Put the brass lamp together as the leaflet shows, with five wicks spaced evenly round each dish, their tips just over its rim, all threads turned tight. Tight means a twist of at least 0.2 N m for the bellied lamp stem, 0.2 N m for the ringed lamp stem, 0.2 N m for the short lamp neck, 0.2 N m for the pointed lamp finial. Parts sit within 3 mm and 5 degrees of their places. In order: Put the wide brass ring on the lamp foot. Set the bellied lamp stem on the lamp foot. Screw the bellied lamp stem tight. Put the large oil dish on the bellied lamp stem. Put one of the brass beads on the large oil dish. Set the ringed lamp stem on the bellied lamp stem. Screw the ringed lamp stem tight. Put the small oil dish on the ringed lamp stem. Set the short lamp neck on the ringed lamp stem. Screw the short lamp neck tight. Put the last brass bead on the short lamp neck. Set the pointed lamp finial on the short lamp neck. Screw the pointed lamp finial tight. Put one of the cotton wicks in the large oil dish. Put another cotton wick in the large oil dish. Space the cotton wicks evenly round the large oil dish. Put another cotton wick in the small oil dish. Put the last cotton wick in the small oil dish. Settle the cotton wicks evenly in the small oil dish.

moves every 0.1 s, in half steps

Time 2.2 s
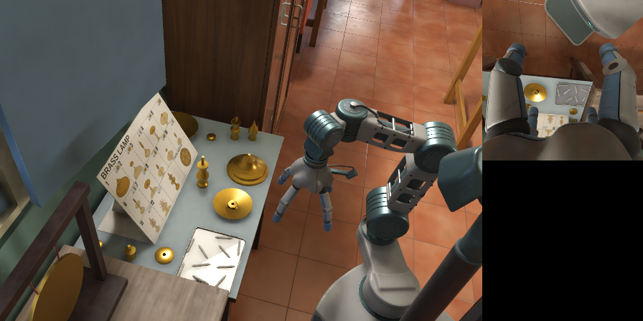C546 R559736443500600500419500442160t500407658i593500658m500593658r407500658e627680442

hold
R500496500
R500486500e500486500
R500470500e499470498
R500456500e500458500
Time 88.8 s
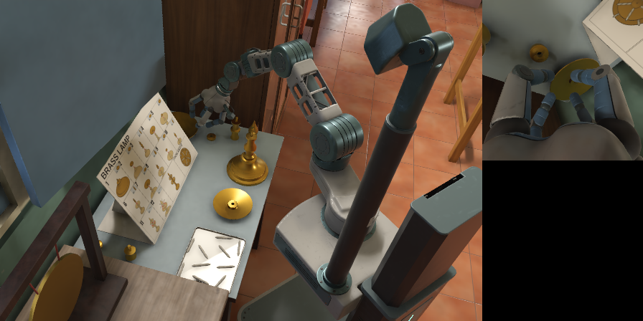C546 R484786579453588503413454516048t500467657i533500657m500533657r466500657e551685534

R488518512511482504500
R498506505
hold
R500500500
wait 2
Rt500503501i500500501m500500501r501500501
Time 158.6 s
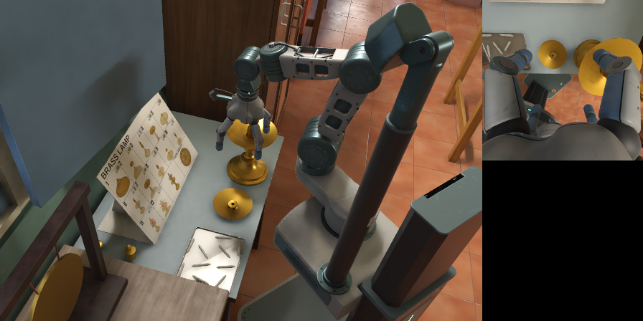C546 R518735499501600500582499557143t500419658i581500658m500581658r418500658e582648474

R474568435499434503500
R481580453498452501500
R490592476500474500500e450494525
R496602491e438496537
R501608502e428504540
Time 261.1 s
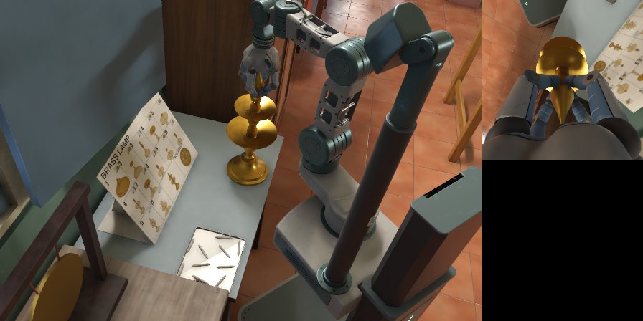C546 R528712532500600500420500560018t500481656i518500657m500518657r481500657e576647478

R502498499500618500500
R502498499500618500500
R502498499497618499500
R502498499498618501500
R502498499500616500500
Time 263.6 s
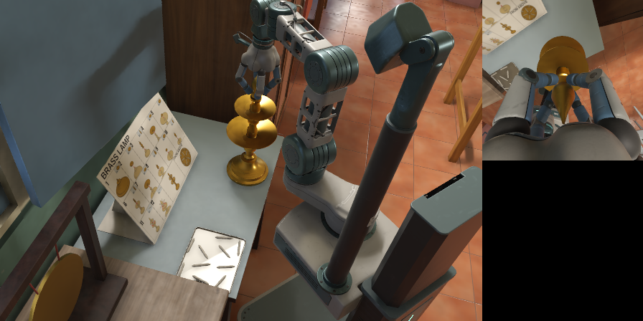C546 R528712532500600500599500515028t500476656i523500657m500523657r476500657e562647468

R500500500500382500500t500499500i503500500r498500500
R503500501498382501500m500502500
R500498500498382501500t500498501
R500498500500382500500m500501500r499500500
R501500502500382500500
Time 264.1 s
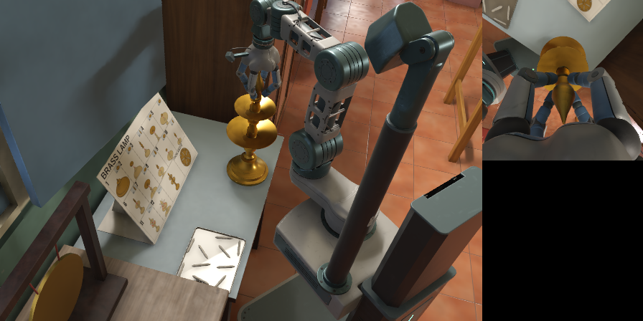C546 R529712532500600500532500595032t500474657i525500657m500525657r475500657e569647472

R501500502500382500500
R500500500498384501500
R500500500498384501500
R500500500500382500500
R500500500500382500500
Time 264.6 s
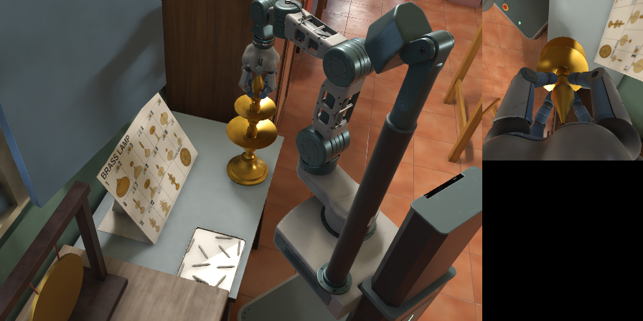C546 R529712532500600500430500571032t500474657i525500657m500525657r474500657e574647476

R500500500500382500500
R501500502500384500500
R501500502500384500500
R500498500500382500500
R500498500500382500500
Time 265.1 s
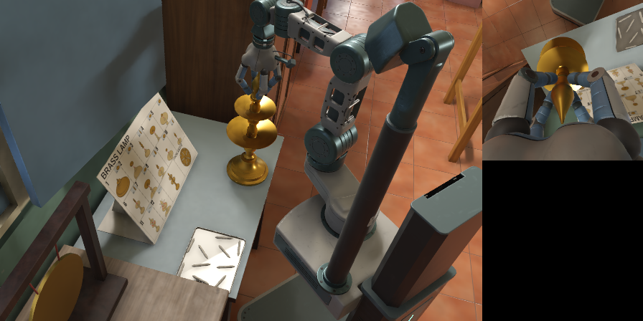C546 R529712532500600500404500471032t500474657i525500657m500525657r474500657e579647481

R500500500500382500500
R500500500500382500500
R500500500500384500500
R502500499500388500500
R500500500500406500500
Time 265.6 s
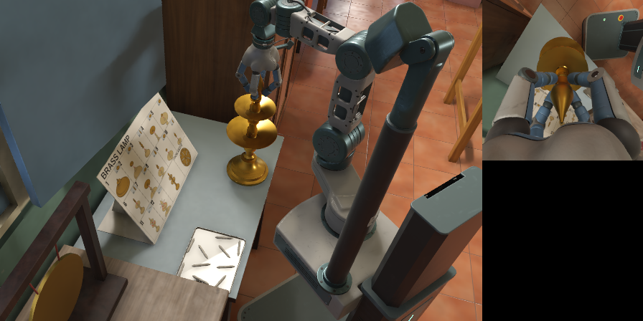C546 R529712532500600500479500402032t500474657i525500657m500525657r474500657e583647485

R500500500500432500500
R500500500501464502500
hold
hold
hold
Rt500505500i496500500m500496500r504500500
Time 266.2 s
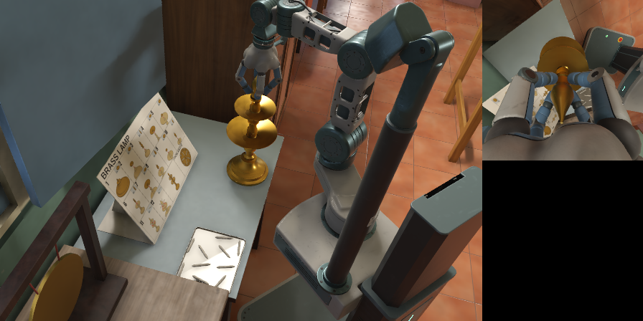C546 R529712532500600500502500400032t500474657i525500657m500525657r474500657e584647486

R500500500500506500500
R500500500500522500500t500505500i496500500r504500500
R500500500499544498500t500505500i496500500m500496500r504500500
R500500500498576501500t500501500i496500500r504500500
R500500500500604500500i496500500m500496500r504500500
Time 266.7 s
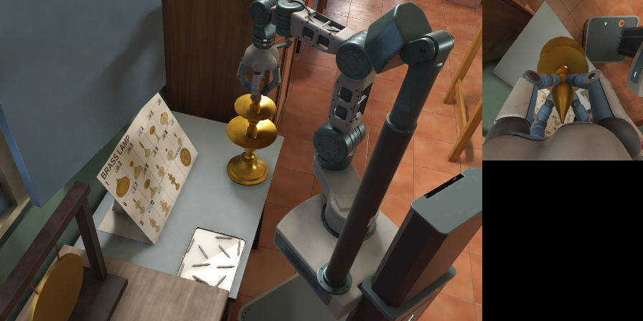C546 R529712533500600500469500405022t500480658i520500657m500520657r479500657e583647485

R501500497500616500500t500504498i496500498m500497498r504500498
R499500498500618500500t500511495i488500494m500488494r513500493
R500500500500620500500t500516492i480500489m500480489r521500488
R500498500500620500500t500517492i478500488m500478488r524500487
R500498500498618501500t500516492i479500488r523500487
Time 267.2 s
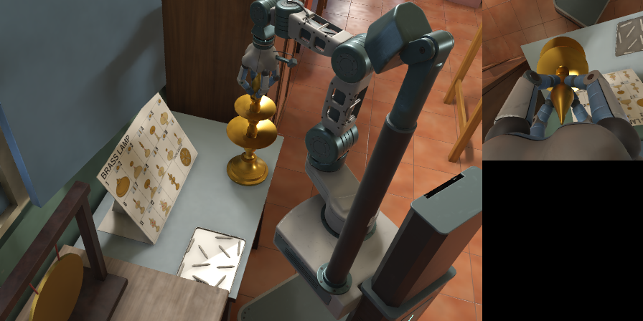C546 R529712532500600500401500484018t500482657i518500657m500518656r481500657e580647481

R500498500498618501500
R500498500500620500500
R502498499500620500500
R502498499500618500500
R502498499500618500500
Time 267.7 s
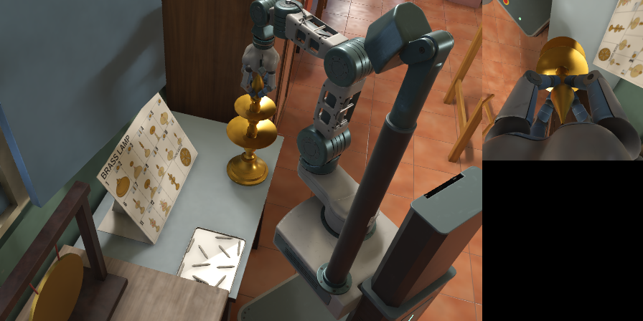C546 R528712532500600500441500581018t500482657i518500657m500518656r481500657e575647476

R502498499500620500500
R502498499500620500500
R502498499500620500500
R502498499500620500500
R501498497500618500500
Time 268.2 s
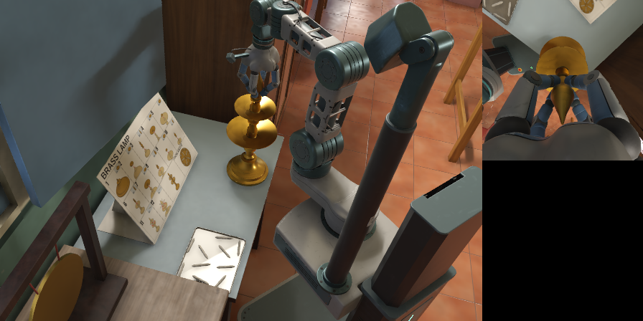C546 R528713533500600500547500588018t500482657i518500657m500518656r481500657e569647472

R501498497500618500500
R501498497500620500500
R501498497500620500500
R501498497500618500500
R501498497500614500500
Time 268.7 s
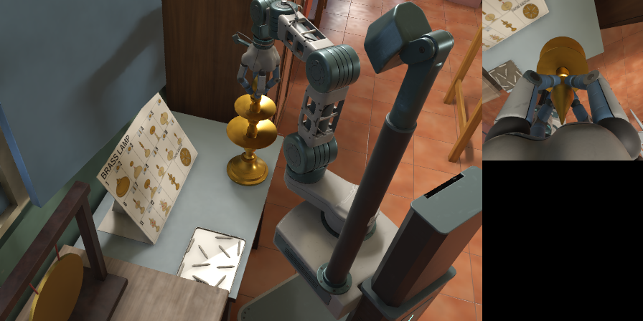C546 R529713533500600500600500498018t500482657i518500657m500518656r481500657e563647469

R501498497500594500500
R501498497500568500500
R501498497500536500500
R499498498499512498500
hold
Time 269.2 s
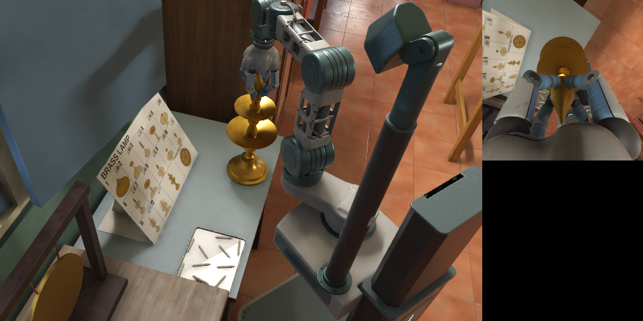C546 R529713533500600500585500447018t500482657i518500657m500518656r481500657e560647467

hold
R501498497500496500500t500512494i484500491m499484491r517500491
R501498497500492500500t500504498i494500497m500494497r506500497
R501498497500474500500t500499500i501500500m500501500r499500500
R499498498500450500500t500497500i503500500m500503500r497500500
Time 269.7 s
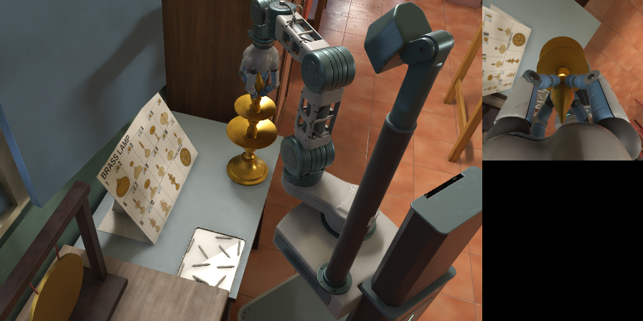C546 R529713533500600500589500454020t500480657i519500657m500519657r480500657e560647467

R499498498500420500500t500496500i505500500m500505500r495500500
R500500500500398500500t500495500i505500500m500506500r495500500
R500500500500388500500i505500500
R500500500500388500500i502500500m500502501
R501500502500388500500
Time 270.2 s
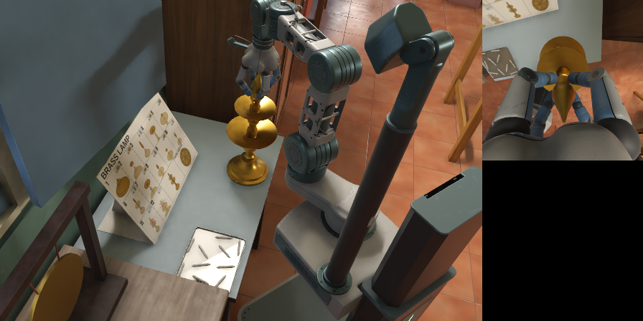C546 R528712532500600500591500541032t500474658i526500657m500526657r475500657e565647469

R501500502498388501500
R501500502498388501500
R502500499500388500500
R500500500500388500500
R500500500500388500500
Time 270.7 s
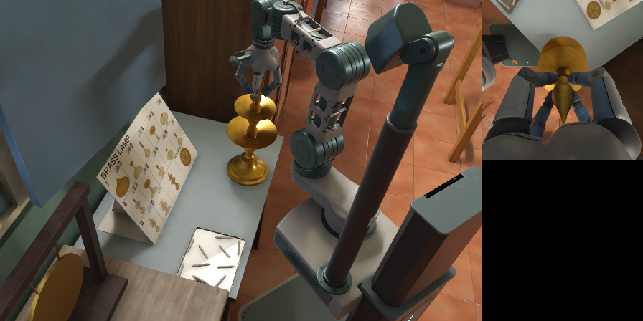C546 R529712532500600500510500599032t500474658i526500657m500526658r475500657e570647473

R501500502500388500500
R502500499500388500500
R500500500500388500500
R500500500500390500500
R500500500500390500500
